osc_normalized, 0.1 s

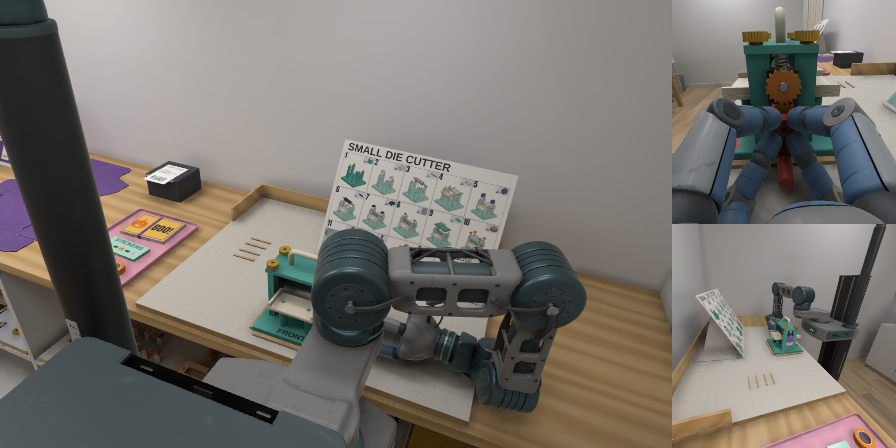R 387 34 77, 5 100 3, 69 -2 -72, 14, tips 0 -17 157, 17 0 157, 0 16 157, -16 0 157. Base. Camera -286 -153 711, 80 29 -52, 37 -93 5

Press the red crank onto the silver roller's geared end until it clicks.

[0.001, 0.021, 0.000, 0.000, 0.000, 0.000, 1.00, 0.000, 0.000, 0.000, 0.000, 0.000, 0.000, 0.000, 0.000, 0.000, 0.000, 0.000, 0.000, 0.000, 0.000, 0.000]
